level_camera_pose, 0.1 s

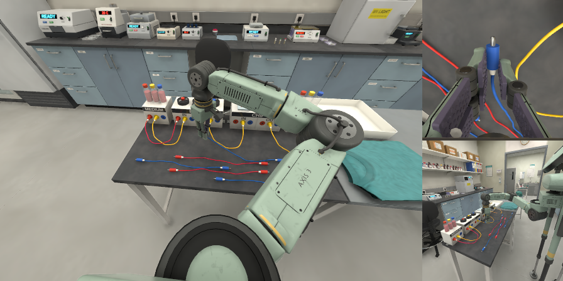R -27 426 437, 0 100 0, 65 0 76, 12. Base. Head 5 47. Camera 509, 0 73 68, 100 0 0
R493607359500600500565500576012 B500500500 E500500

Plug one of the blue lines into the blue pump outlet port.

R496607363500600500577500564000
